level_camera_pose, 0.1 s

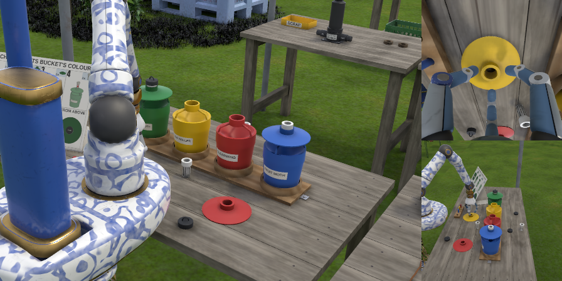R -219 820 1536, 0 100 0, 95 0 32, 55, tips 0 -35 146, 31 18 146, -31 18 147. Base. Camera 875, 2 44 90, 100 -4 0
R445705634500600500595500532055t500500500i500500500m500500500 B500500500

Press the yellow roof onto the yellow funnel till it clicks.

R445709634500600500595500532044t500508500i493496500m507496500
